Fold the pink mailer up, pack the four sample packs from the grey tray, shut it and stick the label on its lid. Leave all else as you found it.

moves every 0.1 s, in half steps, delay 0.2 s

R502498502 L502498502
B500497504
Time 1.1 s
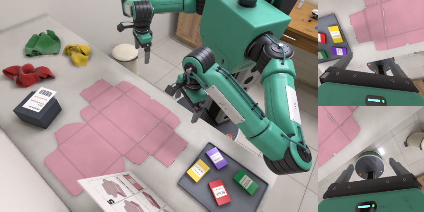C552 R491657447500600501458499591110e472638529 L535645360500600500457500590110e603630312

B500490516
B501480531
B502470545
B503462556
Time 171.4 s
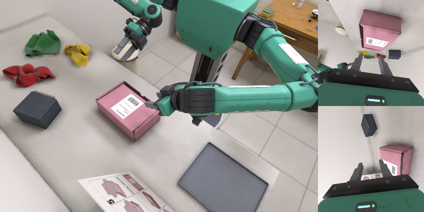C552 R470632410441546434531589534050e435589509 L504637363443564551434500425050e627608354

hold
hold
hold
hold
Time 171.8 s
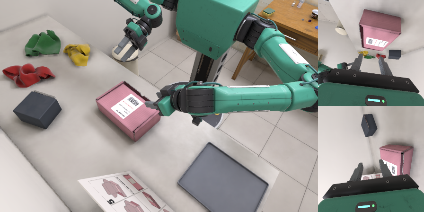C552 R470632411441546434531589534050e435589509 L504637363443564551434500425050e627607354

hold
hold
hold
hold
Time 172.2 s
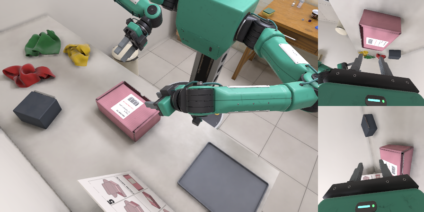C552 R470632411441546434531589534050e435589509 L504637363443564551434500425050e627607354

done
